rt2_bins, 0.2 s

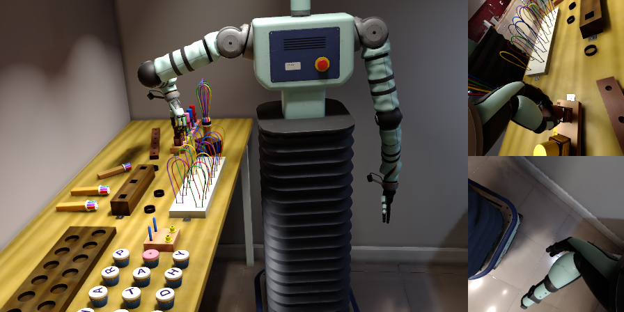R 56 -335 555, -67 24 -70, 64 -27 -72, 81, tips 13 -10 103, 18 89 104, 3 90 105. L 246 483 919, 15 12 -98, 74 64 20, 19, tips 15 -24 104, 20 -56 105, 5 -55 105. Base. Camera -1761 231 1588, 93 1 -37, -1 -100 -6

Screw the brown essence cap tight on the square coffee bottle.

0 128 128 128 128 128 128 0 128 128 128 128 128 128 128 128 128 128 128 128 130 128 74 242 127 128 128 128 128 128 128 128 128 128 128 128
